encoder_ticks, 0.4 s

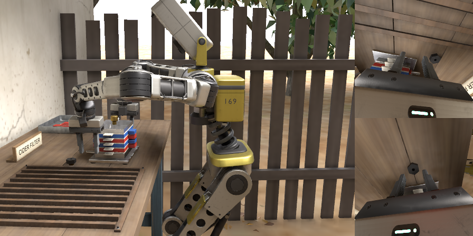R joints 97 36 -98 120 92 -82 1, 353 -94 59, 0 2 -100, -99 13 0, 44. L joints 106 47 -111 101 104 -75 -47, 448 194 65, -2 -12 -99, 99 -13 -1, 44. Torso joints 339. Base. Camera 164 1500 461, -2 -98 -21, -100 2 0
3146,2457,931,3414,3100,1111,2057,44,3249,2583,788,3199,3232,1199,1510,44,339,0,0,2048

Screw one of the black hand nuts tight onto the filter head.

3150,2452,926,3412,3101,1099,2060,44,3208,2404,797,2971,3213,1156,1472,44,339,0,0,2048
